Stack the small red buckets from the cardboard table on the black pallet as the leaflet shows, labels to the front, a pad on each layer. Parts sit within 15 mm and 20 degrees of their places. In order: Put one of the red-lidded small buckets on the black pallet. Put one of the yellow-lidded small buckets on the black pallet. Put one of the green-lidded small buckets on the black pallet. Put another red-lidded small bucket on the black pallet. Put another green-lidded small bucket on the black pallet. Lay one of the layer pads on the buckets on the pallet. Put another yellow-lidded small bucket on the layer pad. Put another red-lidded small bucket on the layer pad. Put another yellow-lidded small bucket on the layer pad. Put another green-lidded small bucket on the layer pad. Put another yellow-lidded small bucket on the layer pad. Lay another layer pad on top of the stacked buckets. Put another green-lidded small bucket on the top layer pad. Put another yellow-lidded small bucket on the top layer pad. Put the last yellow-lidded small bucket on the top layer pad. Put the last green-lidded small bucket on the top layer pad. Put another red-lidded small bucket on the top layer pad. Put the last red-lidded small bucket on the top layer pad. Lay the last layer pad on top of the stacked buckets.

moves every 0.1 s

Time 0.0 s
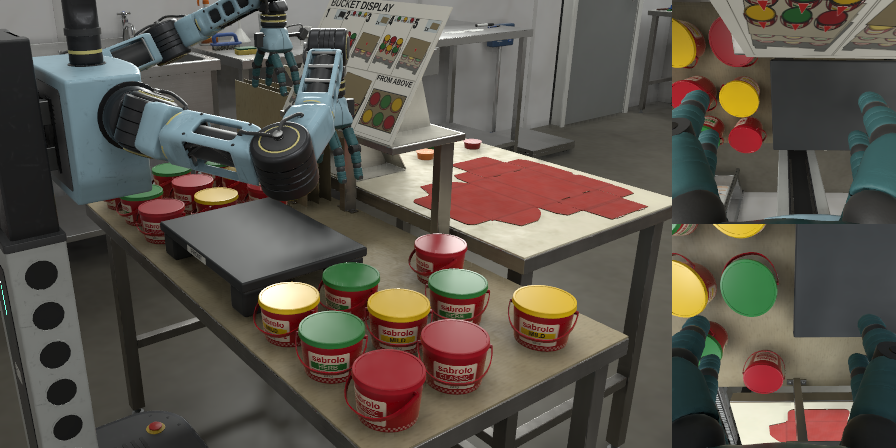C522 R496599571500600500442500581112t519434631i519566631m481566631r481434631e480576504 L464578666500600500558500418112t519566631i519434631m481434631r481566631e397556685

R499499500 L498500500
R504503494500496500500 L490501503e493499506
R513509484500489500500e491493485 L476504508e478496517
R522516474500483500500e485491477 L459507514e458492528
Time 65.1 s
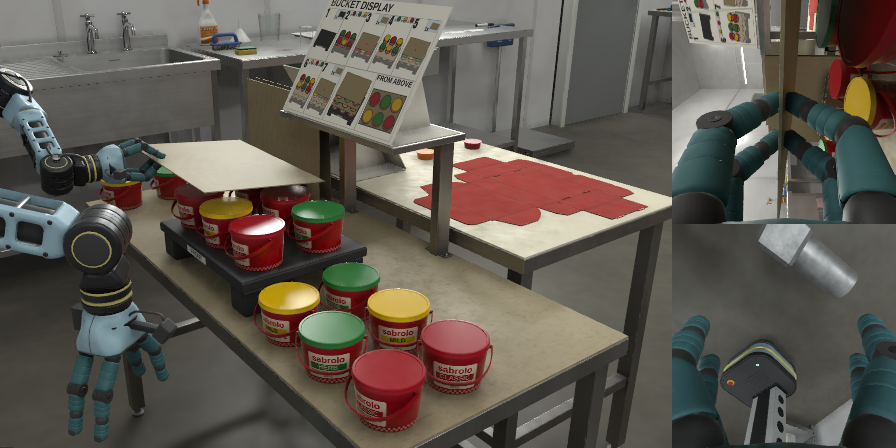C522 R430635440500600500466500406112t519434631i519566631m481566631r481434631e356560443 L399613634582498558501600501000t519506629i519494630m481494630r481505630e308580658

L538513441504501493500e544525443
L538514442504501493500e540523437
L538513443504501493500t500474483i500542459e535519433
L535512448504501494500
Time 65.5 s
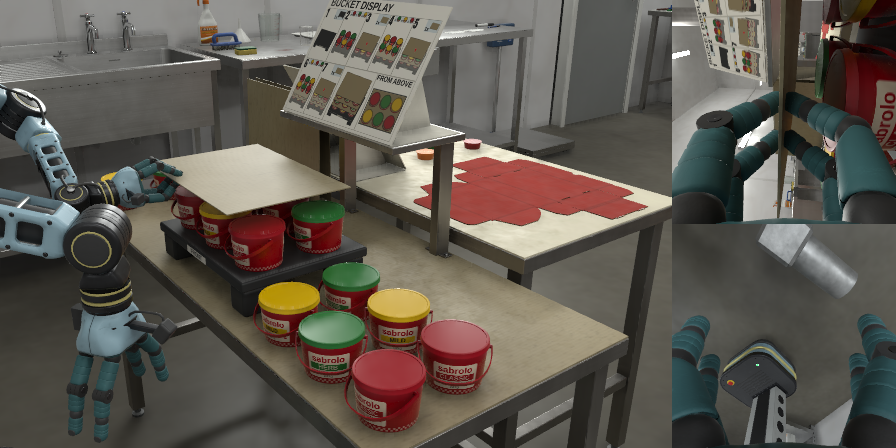C522 R430635440500600500466500406112t519434631i519566631m481566631r481434631e356560443 L413618615581488557510599507000t519506629i519495630m481494630r481505630e322588638

L530510456503501495500
L519507471
L509504486501501499500
hold
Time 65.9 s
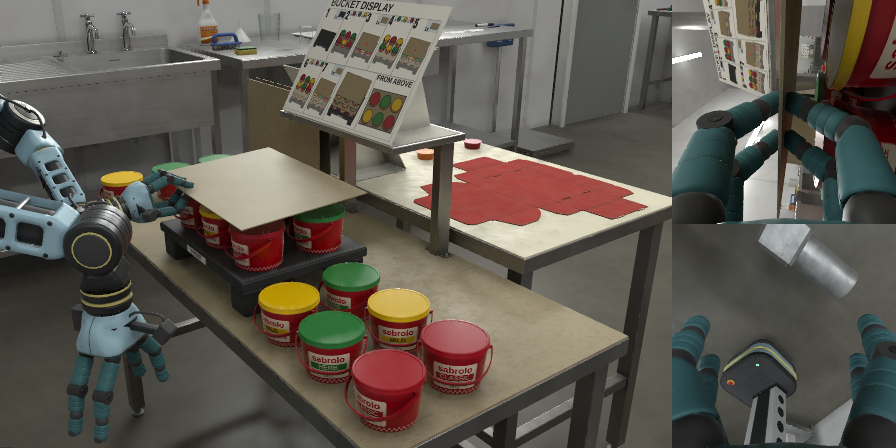C522 R430635440500600500466500406112t519434631i519566631m481566631r481434631e356560443 L419620605581484557513599509000t519506629i519495630m481494630r481505630e327592622

hold
hold
hold
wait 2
L499499502
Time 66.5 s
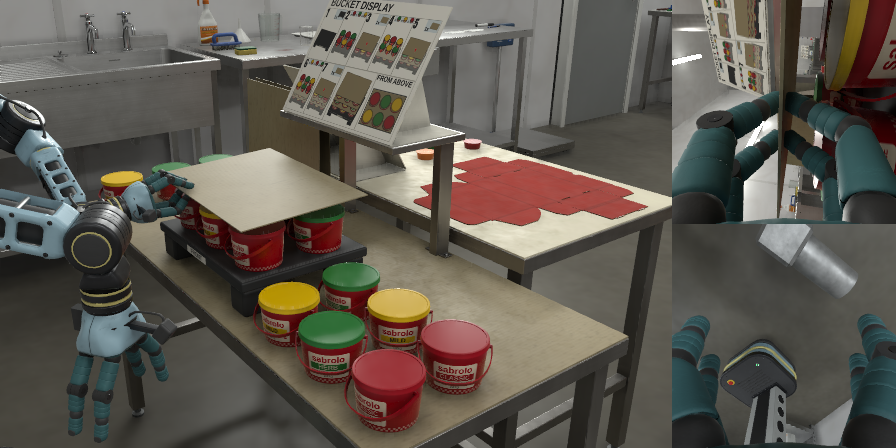C522 R430635440500600500466500406112t519434631i519566631m481566631r481434631e356560443 L419620605581484556513599509000t519506629i519495630m481494630r481505630e327592622

hold
hold
hold
L499505500497500503500
L499512500495500507500
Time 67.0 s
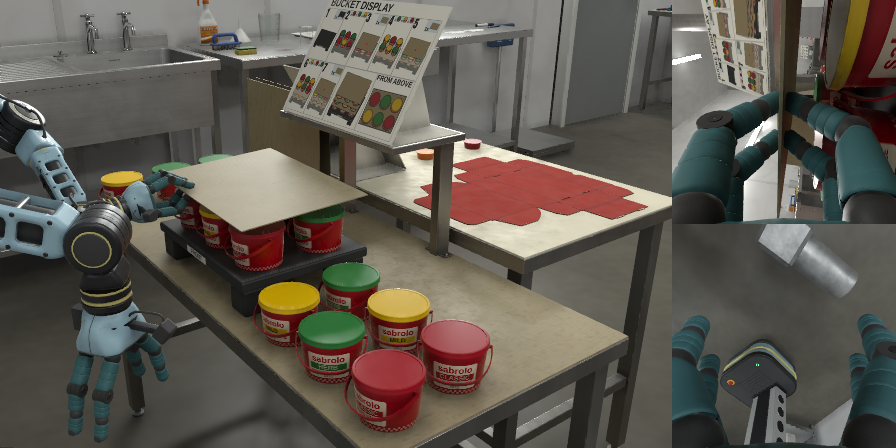C522 R430635440500600500466500406112t519434631i519566631m481566631r481434631e356560443 L419621606581485556512599509000t519506629i519495630m481494630r481505630e327592622

L499517500494500508500
L499518501495499507500
L499516501
L498513501
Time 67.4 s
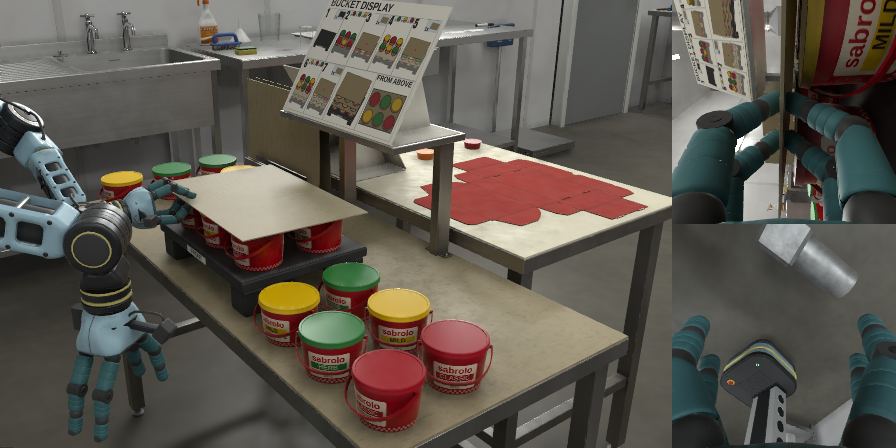C522 R430635440500600500466500406112t519434631i519566631m481566631r481434631e356560443 L420626605582495557504600503000t519506629i519494630m481494630r481505630e326593621

hold
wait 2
L499500501500500501500
hold
hold
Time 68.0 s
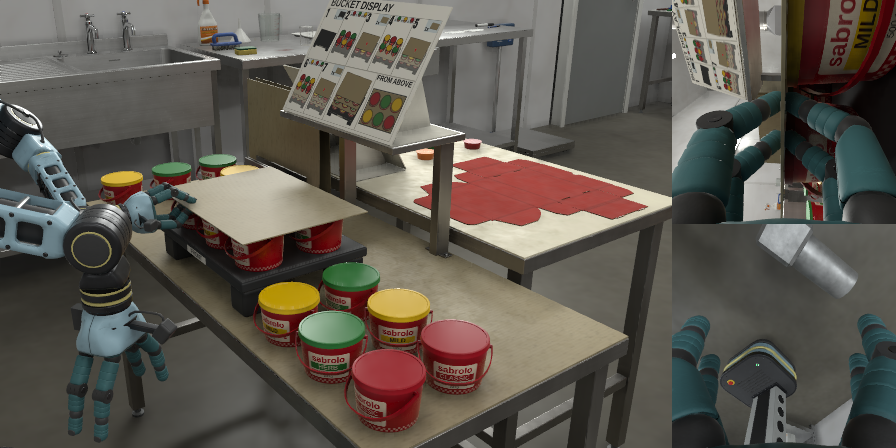C522 R430635440500600500466500406112t519434631i519566631m481566631r481434631e356560443 L419629606582496557504600502000t519506629i519494630m481494630r481505630e326594621

L498499502
L497499504
hold
hold
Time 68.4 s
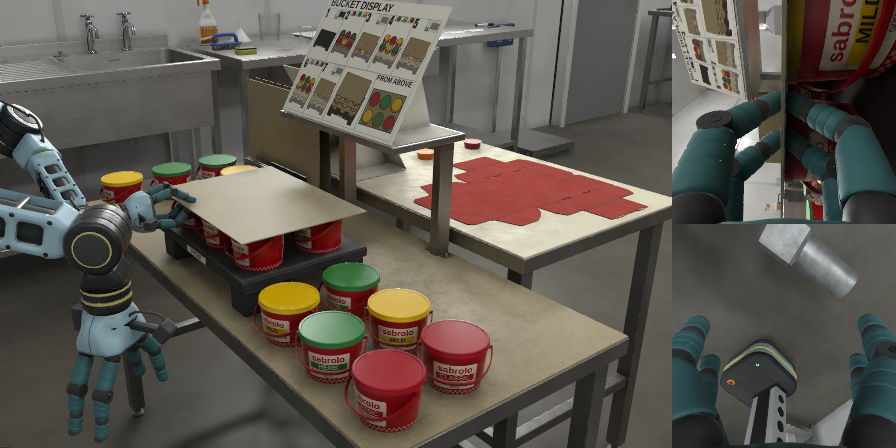C522 R430635440500600500466500406112t519434631i519566631m481566631r481434631e356560443 L419629606582496557504600502000t519506629i519494630m481494630r481505630e326594622

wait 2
Lt500480489i500535471m500535473r500466474
L498500501t500493497i500514493m500514493r500487493
Lt500501500i500499500m500499500r500501500
Lt500503500i500497500m500497500r500503500
Lt500505500i500495500m500495500r500504500
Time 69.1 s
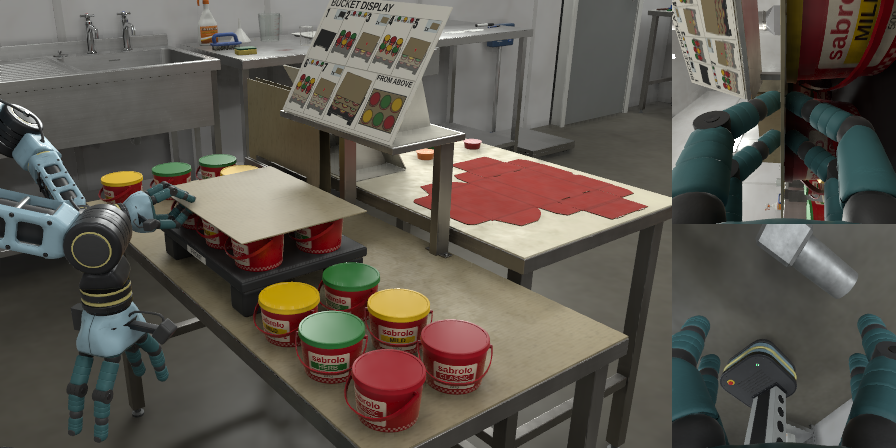C522 R430635440500600500466500406112t519434631i519566631m481566631r481434631e356560443 L419629606582496557503600502001t519508630i519491631m481491631r481508631e326594622

Lt500509501i500491500m500491500r500510500
Li500491500r500511500
Li500494500r500508500
Lr500503500
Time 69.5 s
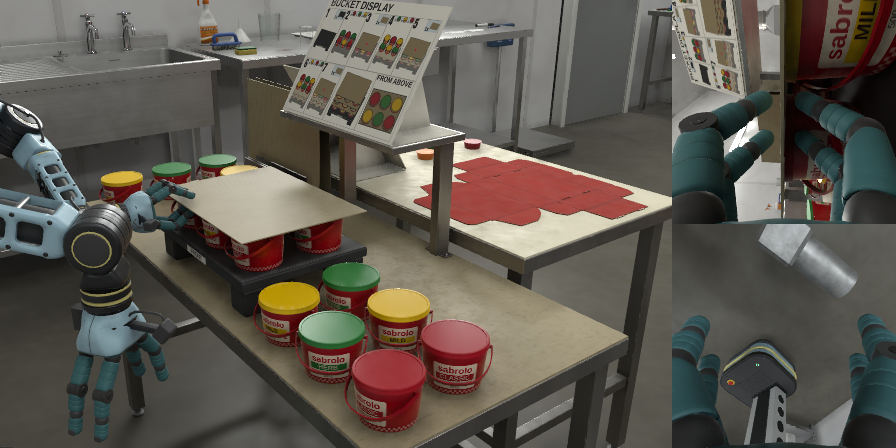C522 R430635440500600500466500406112t519434631i519566631m481566631r481434631e356560443 L419629607582496557503600502018t519517631i519483631m481483631r481518631e326594622

hold
L497499499r500499500
L488499493
L476499485e497503502
L465499477e495505502
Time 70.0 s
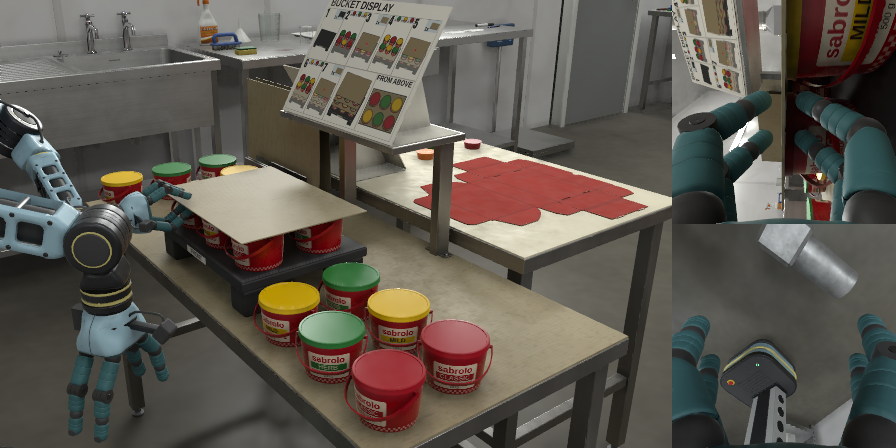C522 R430635440500600500466500406112t519434631i519566631m481566631r481434631e356560443 L416629604582496557503600502018t519517631i519483631m481483631r481517631e325594622

L460499474e494506500
L469500481e495506499
L482500489
hold
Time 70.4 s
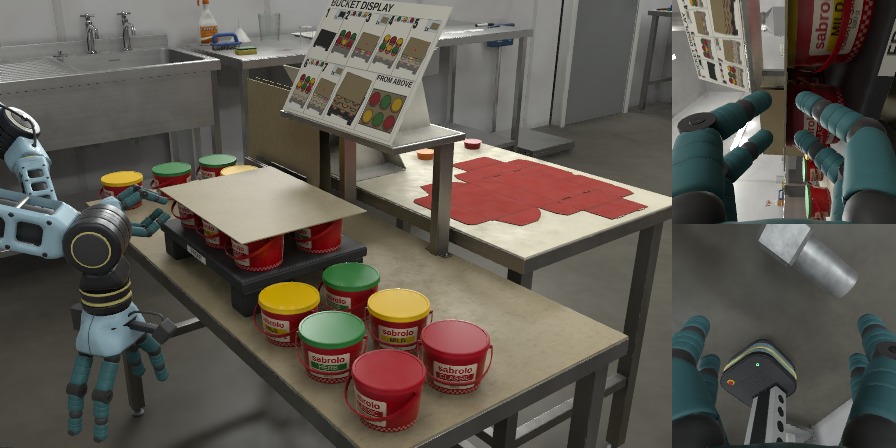C522 R430635440500600500466500406112t519434631i519566631m481566631r481434631e356560443 L406629597582496557503600502018t519517631i519483631m481483631r481517631e323596623

hold
hold
hold
L489500511t500513500i500488500m500488500r500512500
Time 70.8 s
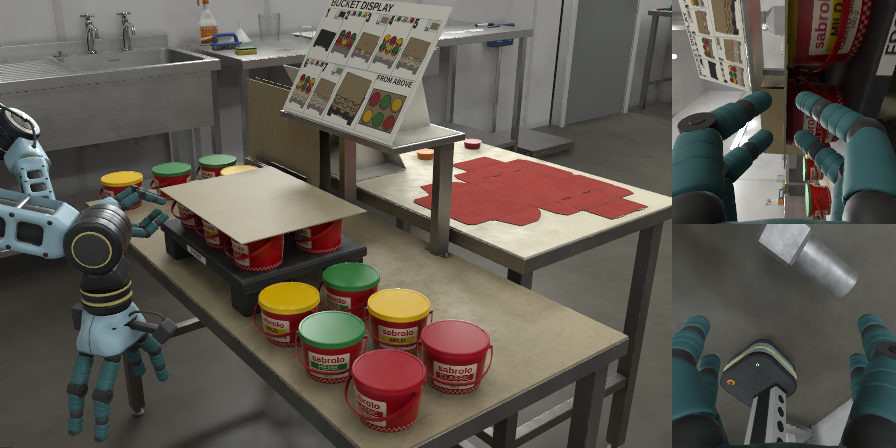C522 R430635440500600500466500406112t519434631i519566631m481566631r481434631e356560443 L405629597582496557503600502018t519517631i519482631m481482631r481517631e323596623

L480501521499501501500t500525500i500476500m500476500r500524500
L475502528496504505500t500534500i500466500m500466500r500534500
L474502529493508510500t500537500i500461500m500461500r500539500
L476501527491511514500t500525500i500470499m500470499r500530499e479482556
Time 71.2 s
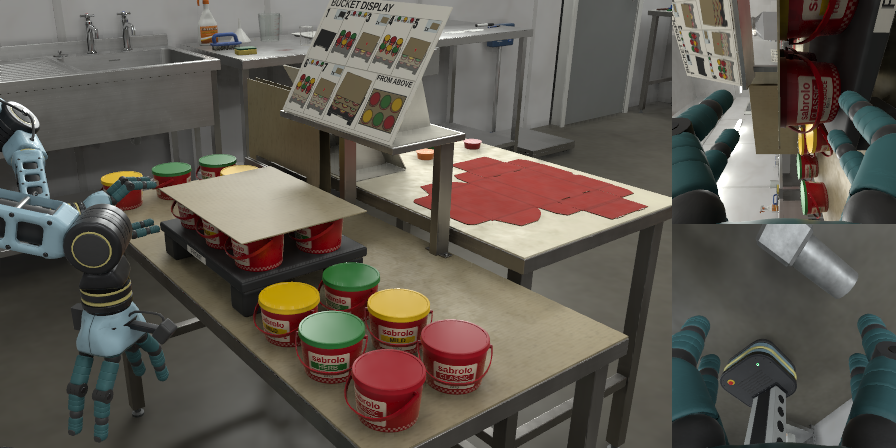C522 R430635440500600500466500406112t519434631i519566631m481566631r481434631e356560443 L398630605585505553496600497094t519557632i519446633m481446632r481554632e319595634

L477500526491513516500t500515499m500482499e477476555
L478499525491513517500r500508499
L478500525492513518500
L478500524492513518500
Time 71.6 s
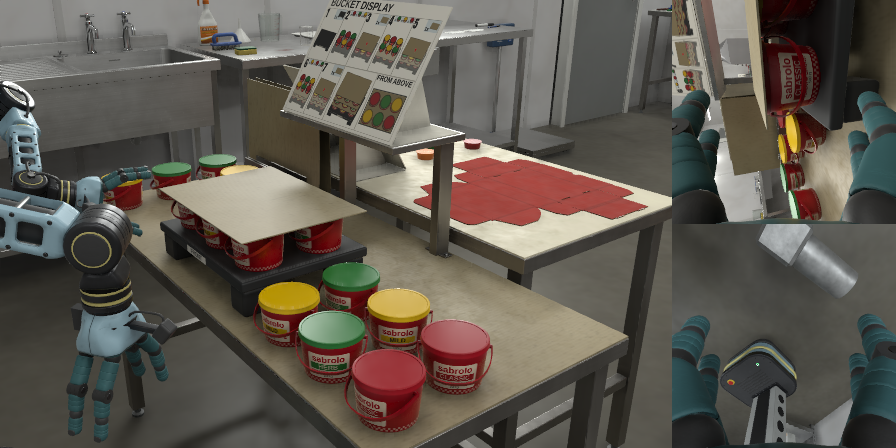C522 R430635440500600501466500406112t519434631i519566631m481566631r481434631e356560443 L391631613589527538475596490112t519566631i519434631m481434631r481566631e310587652

L478500524493514519500
L478500524493514519500
L478500525494514519500
L478500525495513519500
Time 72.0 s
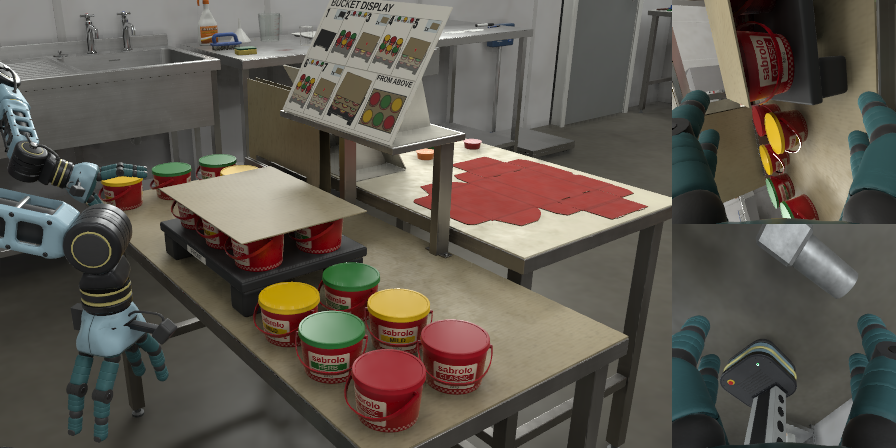C522 R430635440500600501466500406112t519434631i519566631m481566631r481434631e356560443 L384631620585548522453588489112t519566631i519434631m481434631r481566631e298576665

L478500525496513520500
L479500524496514520500
L479500524497514520500
L479500524497514520500e473468512
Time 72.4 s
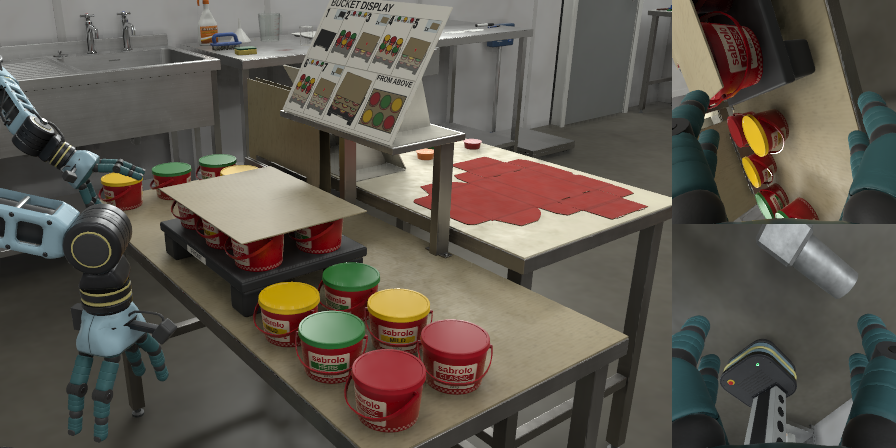C522 R430635440500600500466500406112t519434631i519566631m481566631r481434631e356560443 L377632628574567508434575495112t519566631i519434631m481434631r481566631e287566672

L479500524498513520500
L480500524499513520500
L480500524500513520500
L481500523500514520500
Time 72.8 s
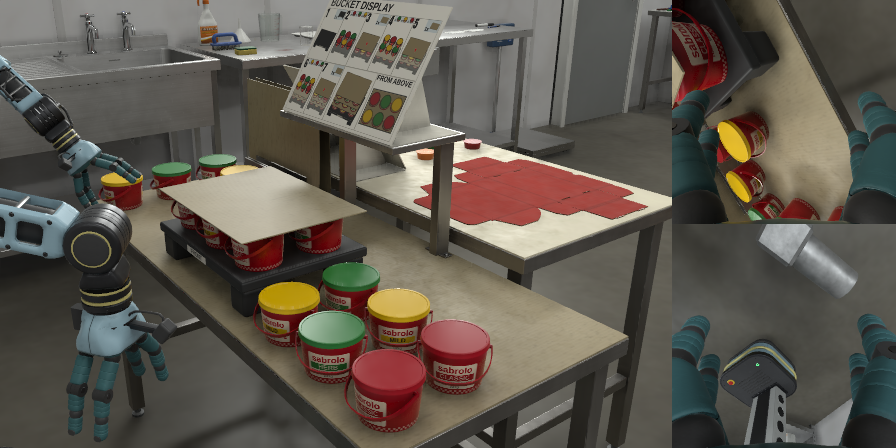C522 R430635440500600500466500406112t519434631i519566631m481566631r481434631e356560443 L370633635557582498418557505112t519566631i519434631m481434631r481566631e280557674

L481500523501514520500
L481500523502514520500
L480500523503513520500
L480501523504513520500
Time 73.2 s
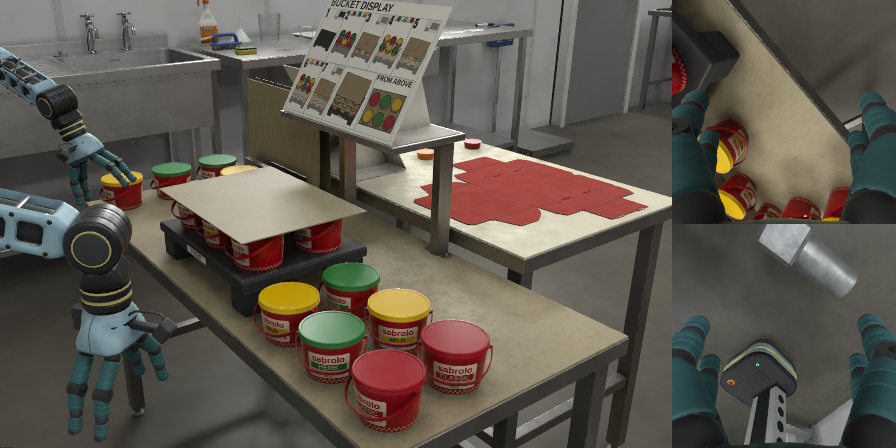C522 R430635440500600500466500406112t519434631i519566631m481566631r481434631e356560443 L363634643537593492410538520112t519566631i519434631m481434631r481566631e277554675

L480501522505514520500
L480501522506514520500
L480501522506514520500
L480501522507513519500
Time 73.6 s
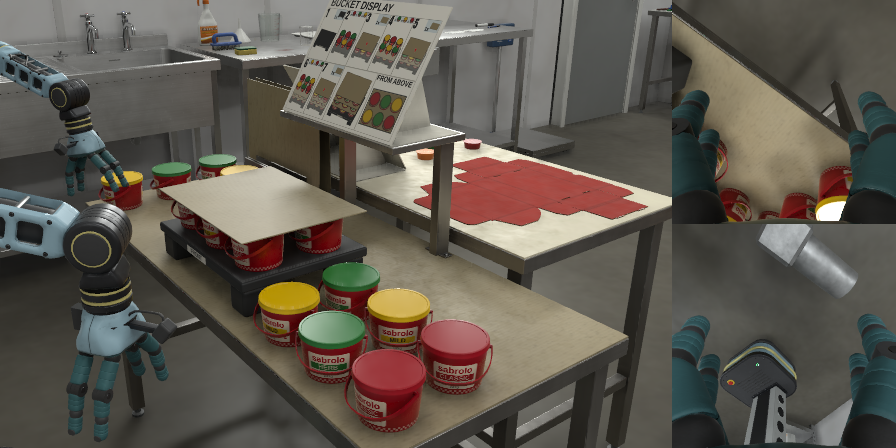C522 R430635440500600500466500406112t519434631i519566631m481566631r481434631e356560443 L356634650515599494408516536112t519566631i519434631m481434631r481566631e279553675

L481501521507513518500e516494499
L486501515506509513500e513495499
hold
hold
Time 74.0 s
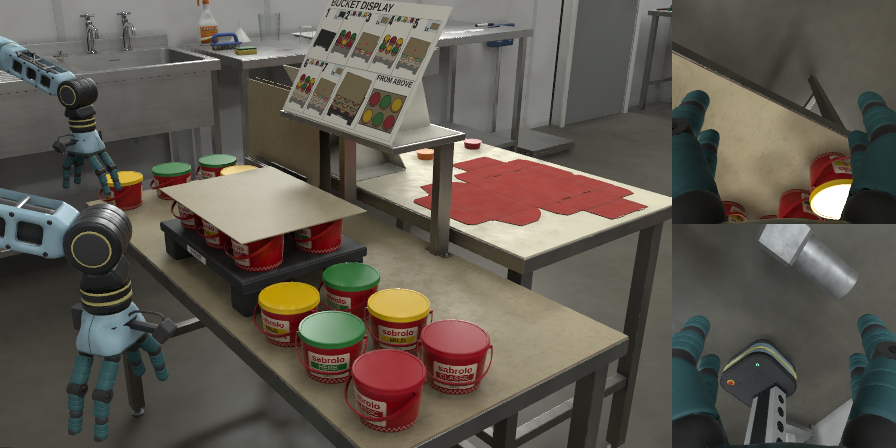C522 R430635440500600500466500406112t519434631i519566631m481566631r481434631e356560443 L352635655501600499411501545112t519566631i519434631m481434631r481566631e282551674

hold
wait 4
L499501500
hold
hold
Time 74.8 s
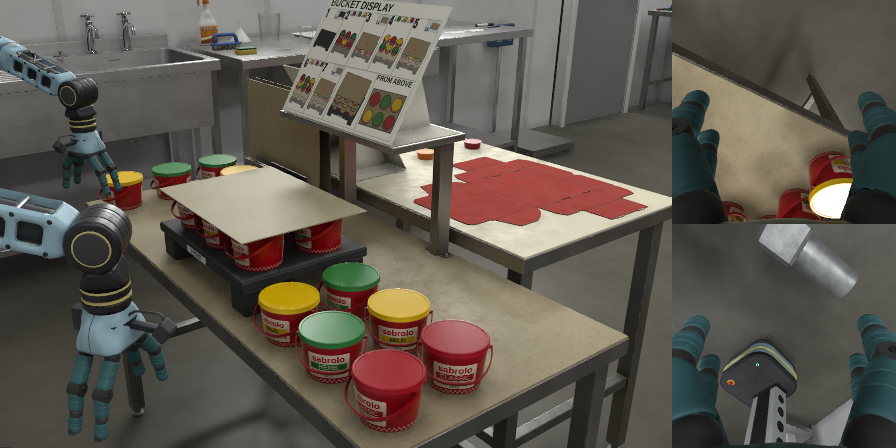C522 R430635440500600500466500406112t519434631i519566631m481566631r481434631e356560443 L352635655500600500411501545112t519566631i519434631m481434631r481566631e283551674

hold
hold
B502499501
B507497503
B514494507
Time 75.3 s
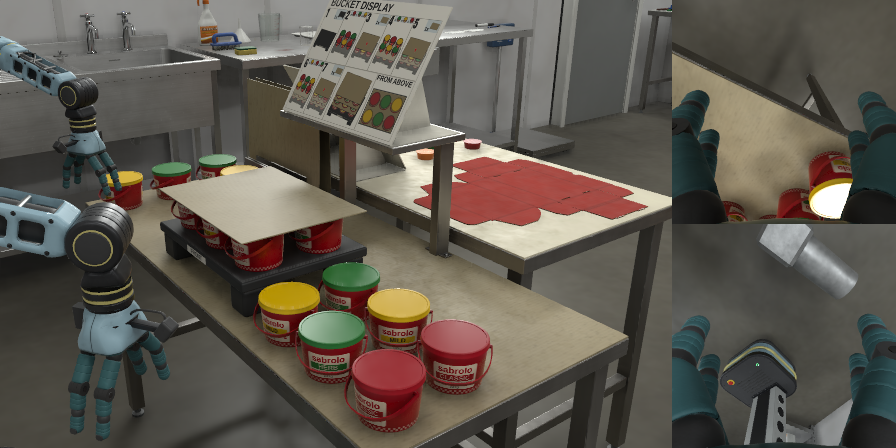C522 R431635441500600500466500406112t519434631i519566631m481566631r481434631e357560443 L352635655501600500411501545112t519566631i519434631m481434631r481566631e284551674

B522492511
L502500500 B530489514
B538486517
B544483520
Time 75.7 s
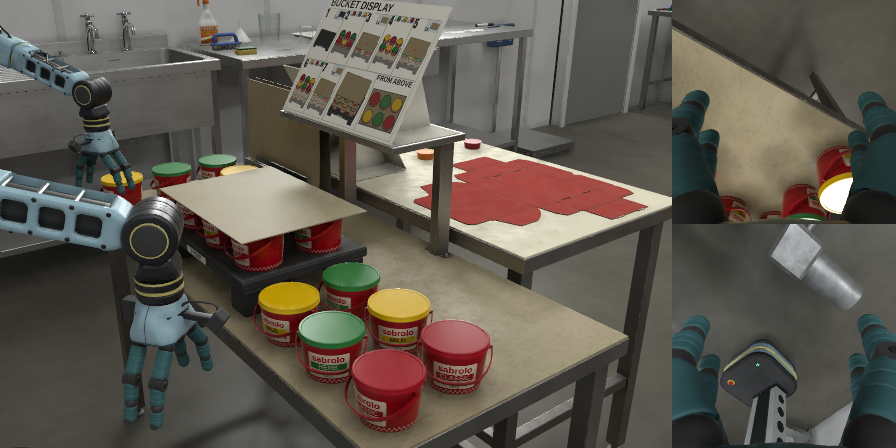C522 R448635446500600500470500405112t519434631i519566631m481566631r481434631e374561446 L361635657501600500409501541112t519566631i519434631m481434631r481566631e292551674

B548482523
B552481525
B556479526
B559478527
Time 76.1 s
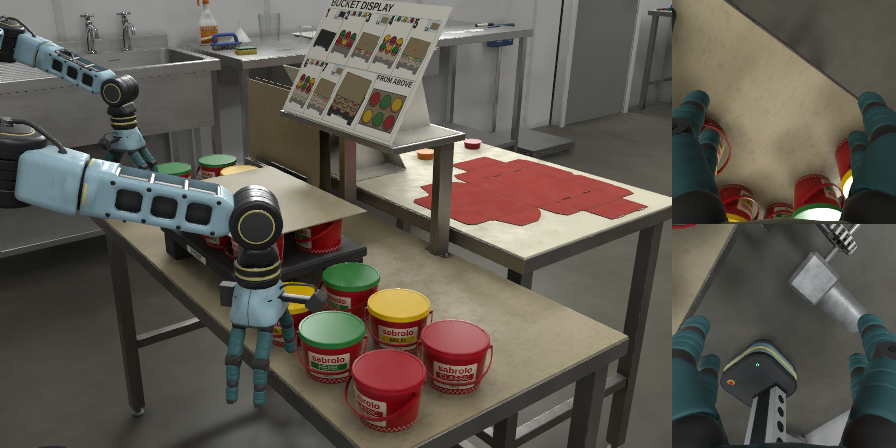C522 R478635458500600500477500403112t519434631i519566631m481566631r481434631e404560452 L376635662501600500406501535112t519566631i519434631m481434631r481566631e306551674

B560478528
B560478528
B559478528
B557479527
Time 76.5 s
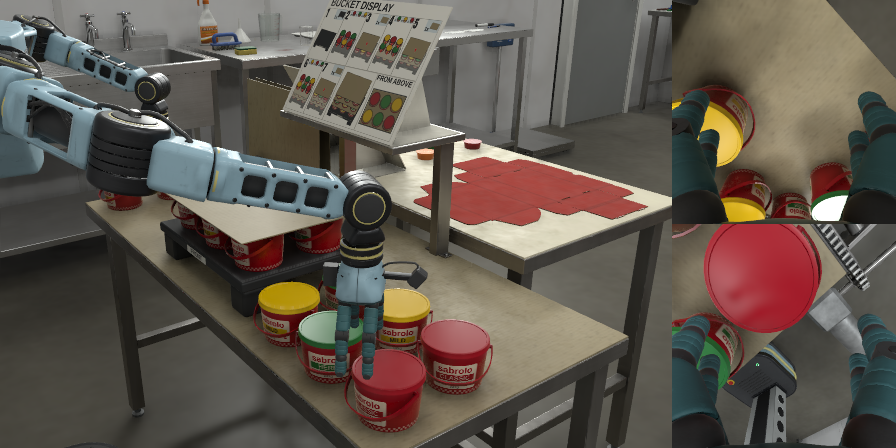C522 R512635474500600500485500401112t519434631i519566631m481566631r481434631e439560462 L393635669500600500404500527112t519566631i519434631m481434631r481566631e322551675

B554480526
B550481524
B545483521
B540485518
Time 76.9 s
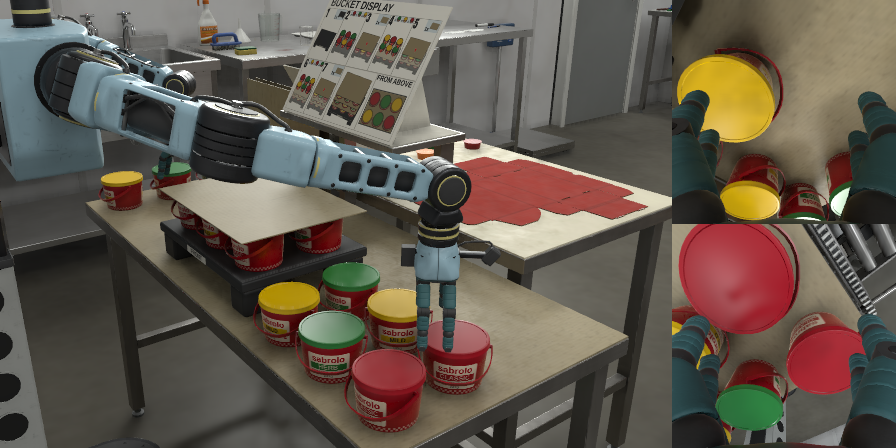C522 R539636490500600500492500400112t519434631i519566631m481566631r481434631e467560473 L407635677500600500402500520112t519566631i519434631m481434631r481566631e335551677

B533488515
B526490512
B518493509
B510496505
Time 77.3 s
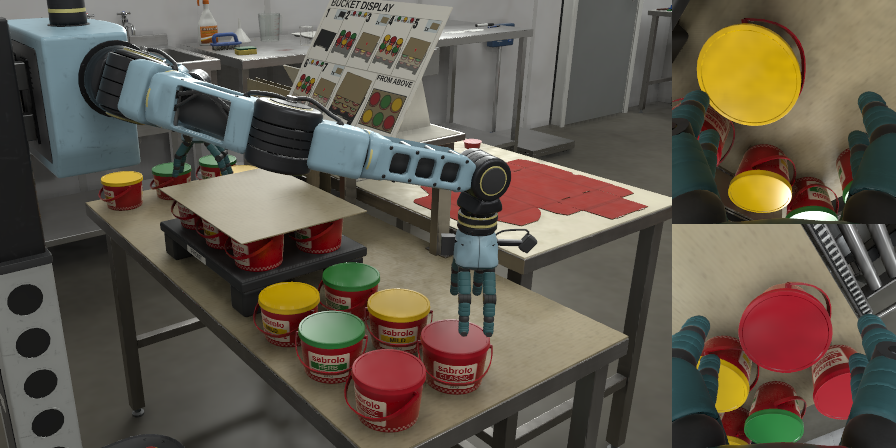C522 R554636500500600500496500400112t519434631i519566631m481566631r481434631e482560479 L415635681500600500401500516112t519566631i519434631m481434631r481566631e342551679

hold
hold
hold
hold
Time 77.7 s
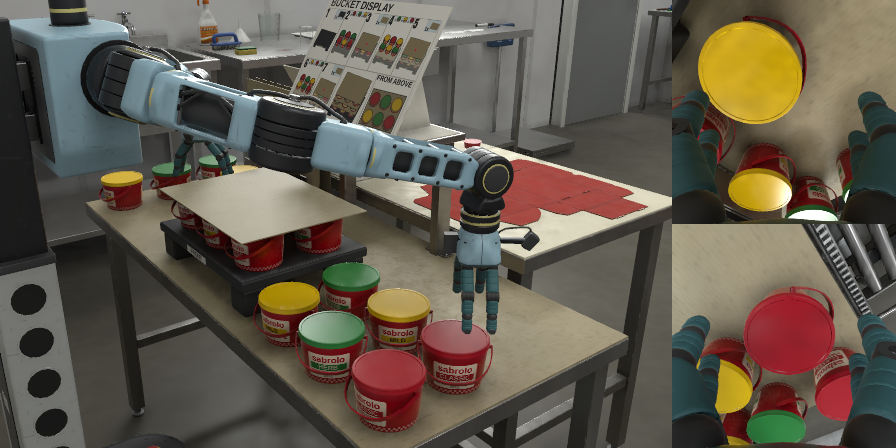C522 R554635500500600500496500400112t519434631i519566631m481566631r481434631e483560480 L414635681501600500401501516112t519566631i519434631m481434631r481566631e343551679

hold
hold
hold
hold
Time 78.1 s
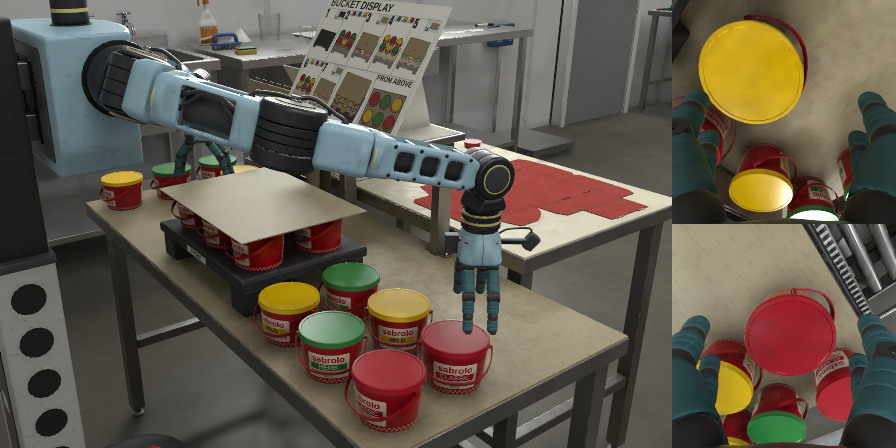C522 R554635501500600500496500400112t519434631i519566631m481566631r481434631e483560480 L415635681500600500401500516112t519566631i519434631m481434631r481566631e343551679

L505499490
L512500480
L518500471
L519500469
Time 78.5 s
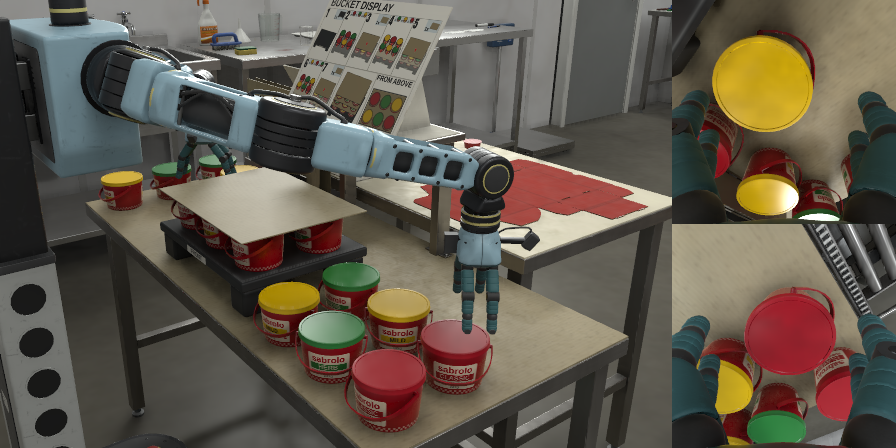C522 R554635501500600500496500400112t519434631i519566631m481566631r481434631e483560480 L418635676500600500401500516112t519566631i519434631m481434631r481566631e346552679

L514499477
L507499487500500500500
hold
hold
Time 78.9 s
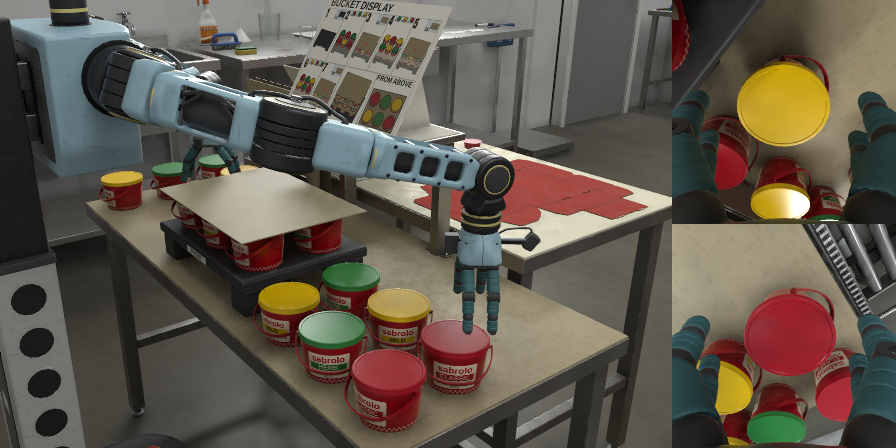C522 R554635500500600500496500400112t519434631i519566631m481566631r481434631e483560480 L422635670500600500401500516112t519566631i519434631m481434631r481566631e351552680

hold
L501512508
L502524515499500500500
L502537516
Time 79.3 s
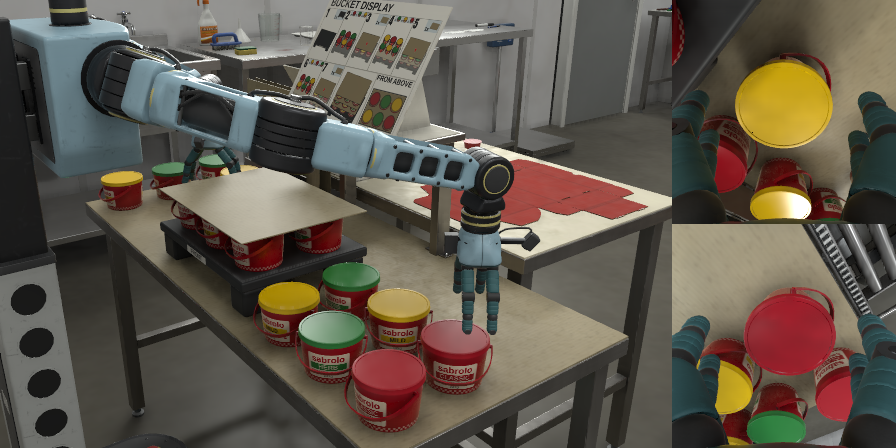C522 R554635500500600500496500400112t519434631i519566631m481566631r481434631e483560480 L422638672500600500401500516112t519566631i519434631m481434631r481566631e352553680

L501541512e517511500
L499538506
L499530502
L498518501
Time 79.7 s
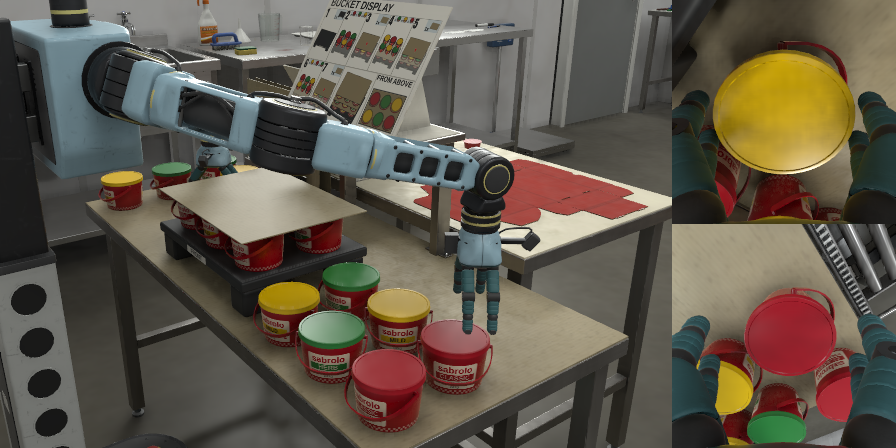C522 R554635501500600500496500400112t519434631i519566631m481566631r481434631e483561480 L423651675500600499401500516112t519566631i519434631m481434631r481566631e357556680

L499509500
hold
hold
hold
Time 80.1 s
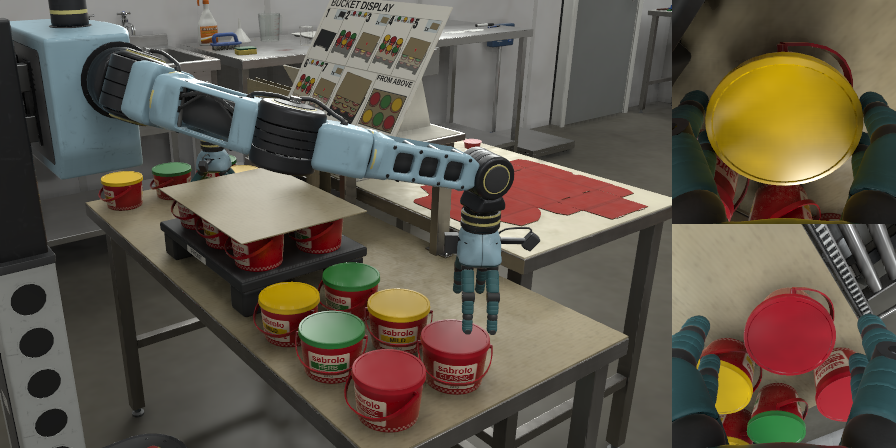C522 R554635500500600500496500400112t519434631i519566631m481566631r481434631e483561480 L423653675500600499401500516112t519567631i519433631m481433631r481568630e358557680

Lt500493503i500511504m500510504r500489504
Lt500476505i500536506m500535506r500464506
Lt500461504i500559500m500559500r500440501
Lt500456502i500565495m500566495r500433496
L498499500i500564495m500565495
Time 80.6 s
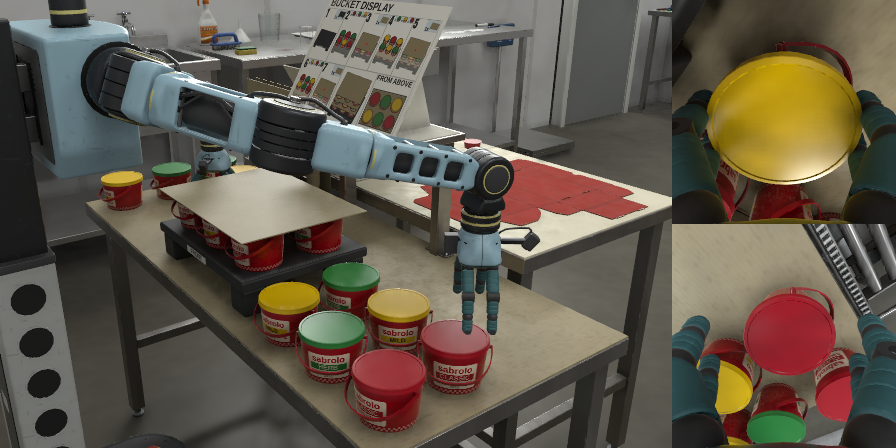C522 R554635500500600500496500400112t519434631i519566631m481566631r481434631e483561480 L423653675500600499401500516106t520561632i519439632m481438632r481562632e358557680

L498486500500499500500
L499470500500497500500
L500449500500494500500
L499434499500491500500
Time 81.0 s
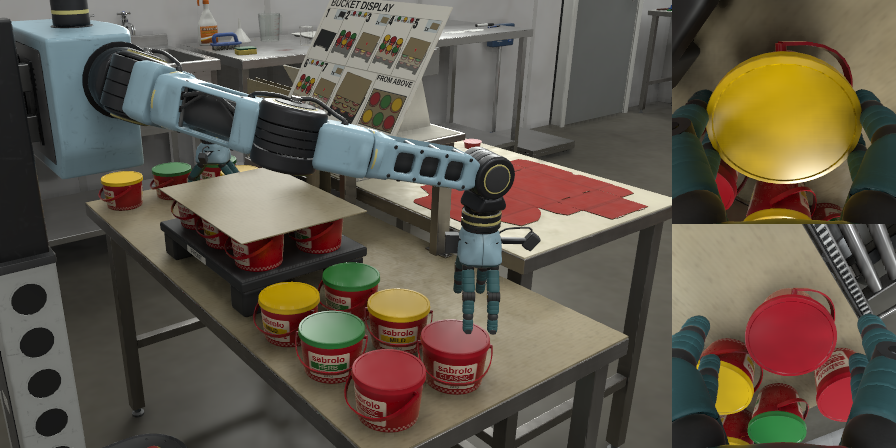C522 R554635501500600500496500400112t519434631i519566631m481566631r481434631e483561480 L423645676500600500401500514106t520560632i519439632m481439632r481562632e354555680

L499426499500488500500
L499424499500487500500e483479499
L500425498500487500500e489477498
L501426495500487500500
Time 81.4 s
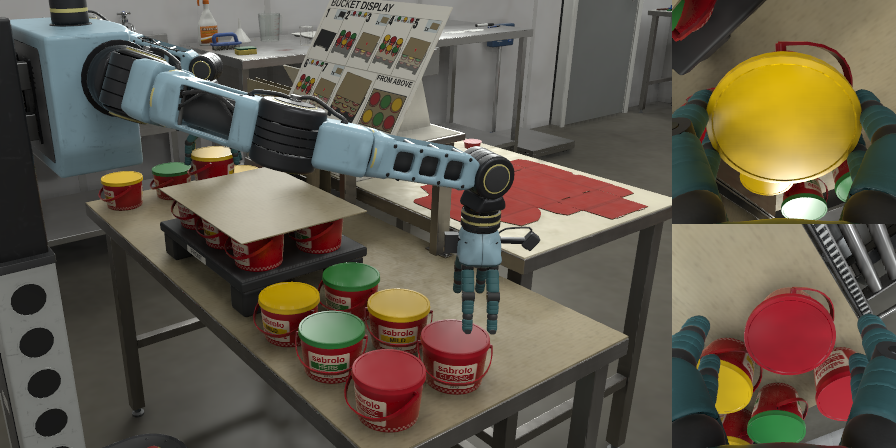C522 R554635501500600500496500400112t519434631i519566631m481566631r481434631e483560480 L423622675501600500400501500105t520560632i519439632m481439632r481562632e348548680

L504433481500487500500
L507442465500487501500
L511460448500487501500
L514475438500487501500
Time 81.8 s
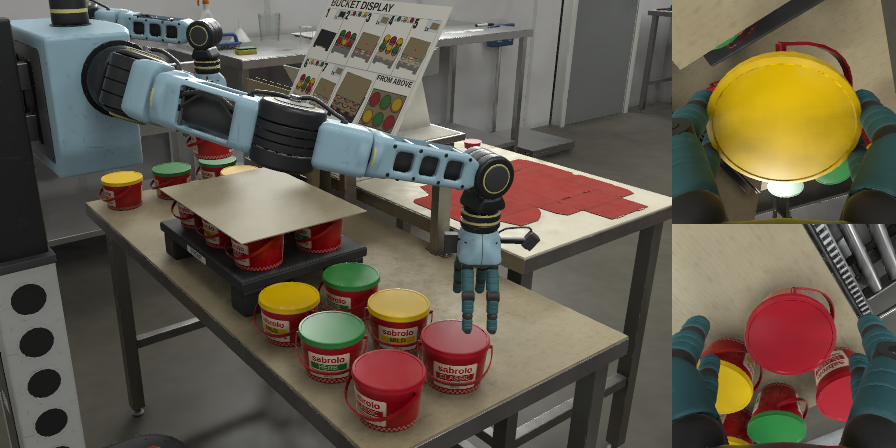C522 R554635501500600500496500400112t519434631i519566631m481566631r481434631e483560480 L425603666500600500401500485105t520560632i519439632m481439632r481562632e349542679

L515488432500487500500e538487499
L516495429499488500500e544487497
L515500428499488500500e549487494
L515501427499487500500e553489491
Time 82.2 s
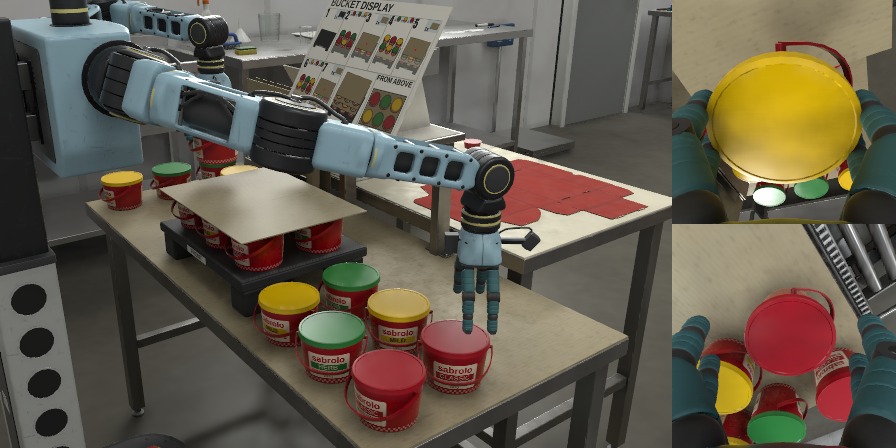C522 R554635501500600500496500400112t519434631i519566631m481566631r481434631e483560480 L431600644500600501404500471105t520560632i519439632m481439632r481562632e363538679

L515502427499487500500e558490485
L515502427499487499500t498459502i501563495m501564495r501436495e559490480
L516502428499487499500i501563495m501564495r501436495
L515501429499488499500i501563495m501564495r501436495
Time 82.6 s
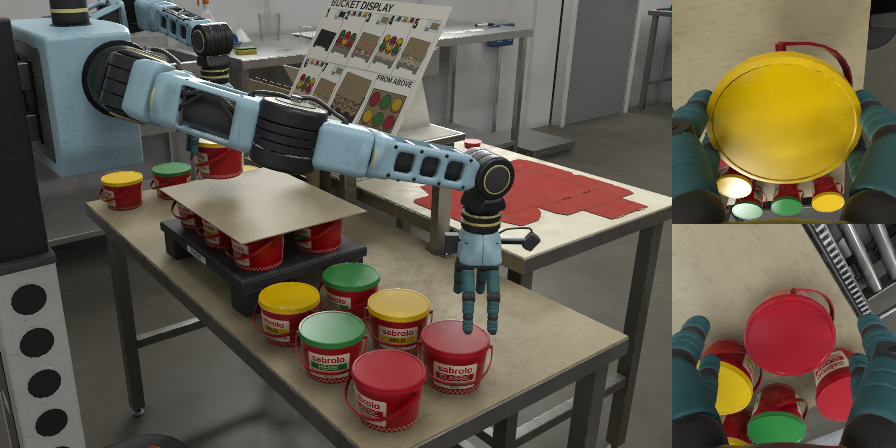C522 R554635500500600500496500400112t519434631i519566631m481566631r481434631e483560480 L437602621500600501410500457105t520560632i519439632m481438632r481562632e382535673

L513501435499489500500i501563495m501564495r501437495
L511501444499490500500i502563495m502564495r502437495
L507500462i502563495m502564495r502437495
Li502563495m502564495r502437495
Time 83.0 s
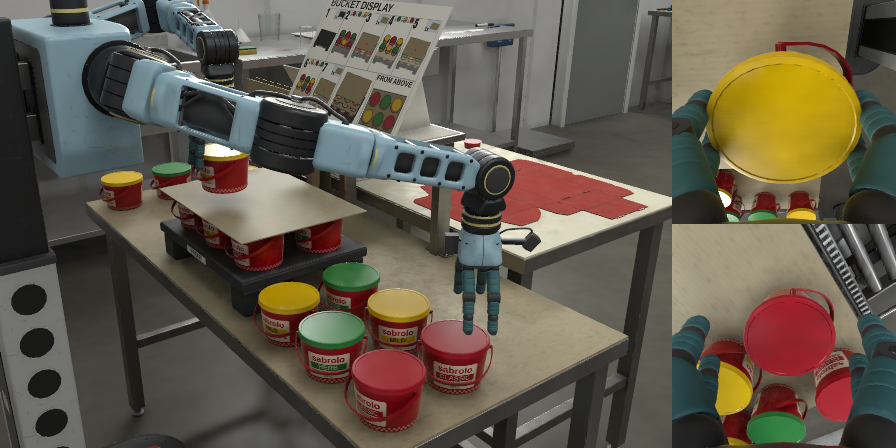C522 R555636500500600500496500400112t519434631i519566631m481566631r481434631e483560480 L441603602499600501415500447106t520560632i519439632m481438632r481561632e398534663

Li502563495m502564495r502437495
Li502563495m502564495r502437495
Li502563495m502564495r502437495
L499498499500500499500i502563495m502564495r502437495
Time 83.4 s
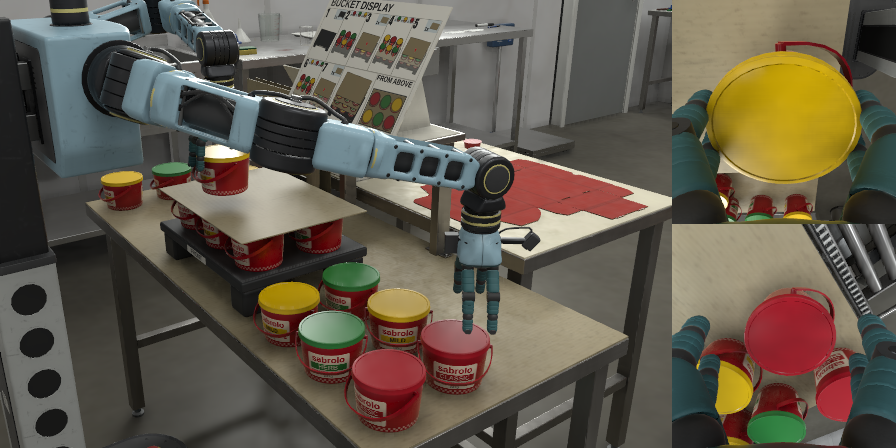C522 R554635501500600500496500400112t519434631i519566631m481566631r481434631e483560480 L442603600500600500416500446106t520560632i519439632m481438632r481561632e399534662

Li502563495m502564495r502437495
L498498500i502563495m502564495r502437495
Li502563495m502564495r502437495
Lt498459502i502563495m502564495r502437495
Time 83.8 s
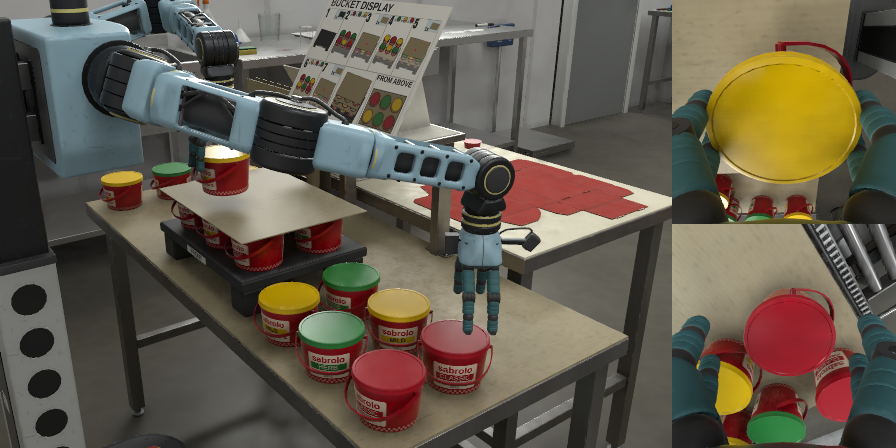C522 R554635500500600500496500400112t519434631i519566631m481566631r481434631e483560480 L442603600500600500416500446106t520560632i519439632m481438632r481561632e399534662

R492504499500503500500 L498502501i502563495m502564495r502437495
R482514497500509500500 L498509501i502563495m502564495r502437496
R476527496499512500500 L498515500i502563495m502564495r502437496
R478537497499510500500 L498518500i502563495m502564495r502437495
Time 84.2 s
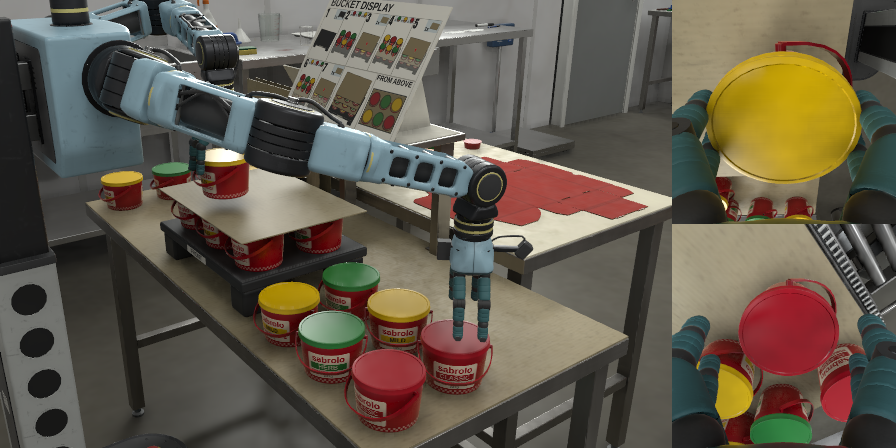C522 R551639500500600500489500401112t519434631i519566631m481566631r481434631e481560477 L442606600500600500416500446106t519560632i519439632m481438632r481561632e400536662

R485539498500507500500 L498516500i502563495m502564495r502437495
R492535499 L499513501499500500500i502563495m502564495r502437496e503505498
R496525500 L499509501i502563495m502564495r502437496
Li502563495m502564495r502437496
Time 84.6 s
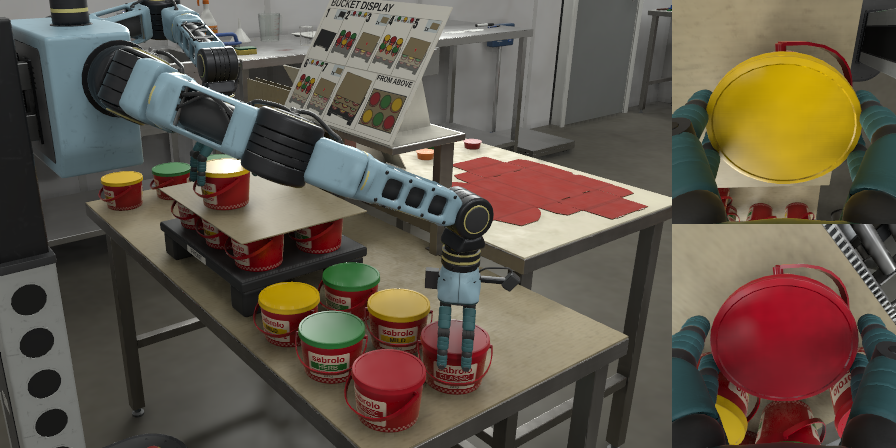C522 R547652499500600500482500402112t519434631i519566631m481566631r481434631e481564478 L442611600500600500416500446106t519560632i519439632m481438632r481561632e400538662

Li502563495m502564495r502437496
R498501500m500499500 Li502563495m503564495r503437495
Rr500501500 Li503563495m503564495r503437495
Rm500498500 Li503563495m503564495r503437495
Rt500508503i500489504m500489504r500511504 L498501500t498469503i502549501m502549501r502452501
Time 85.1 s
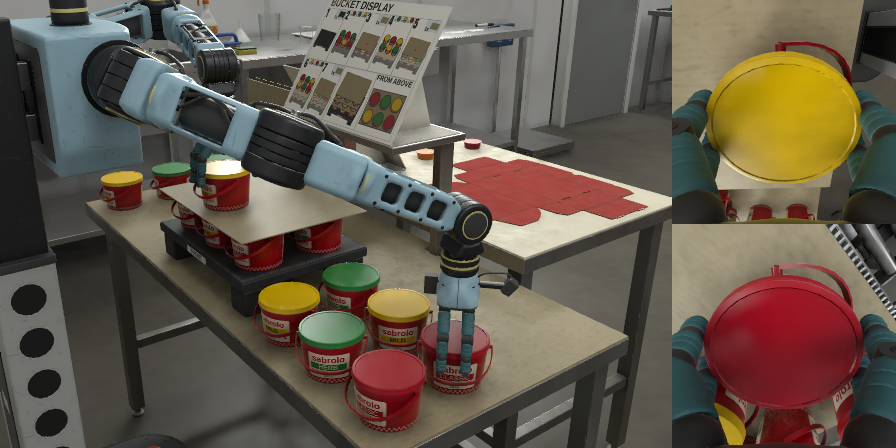C522 R547653499500600500482500402112t519434631i519567631m481567631r481433631e481565479 L442611600500600500416500446106t519560632i519438632m481438632r481561632e401538662

Rt500524505i500464506m500465506r500536506 Lt499490503i501516504m501516504r501484504
Rt500540504i500441501m500442501r500559501 Lt500501500i500499500m500499500r500501500
Rt500544502i500433496m500435496r500566496 Lt500502500i500499500r500502500
Ri500434495m500435495r500564495 Li500501501m500501501
